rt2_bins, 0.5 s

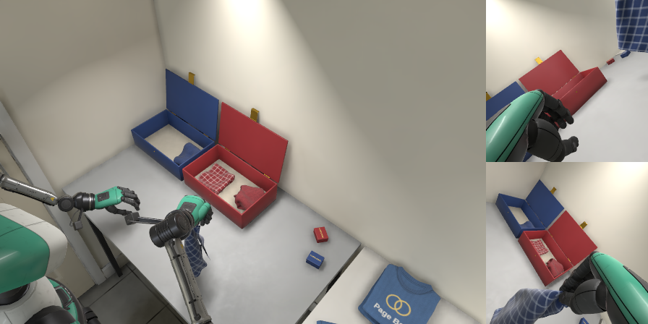R 464 -113 360, 17 10 -98, 85 48 20, 0, tips 13 41 125, 17 52 126, 4 48 126, -12 47 122, -27 49 109. L 449 233 107, 47 -28 -84, -75 37 -54, 20, tips 15 -29 124, 21 -64 126, 4 -65 125, -13 -65 122, -28 -66 109. Base. Camera 136 -615 1205, 50 47 -73, 68 -73 -1

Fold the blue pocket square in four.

0 128 128 128 128 128 128 255 128 128 128 128 128 128 128 128 128 128 128 128 128 128 128 128 128 128 128 128 128 199 128 128 128 128 128 128 128 128 128 128 128 128 128 128 128 128 128 128
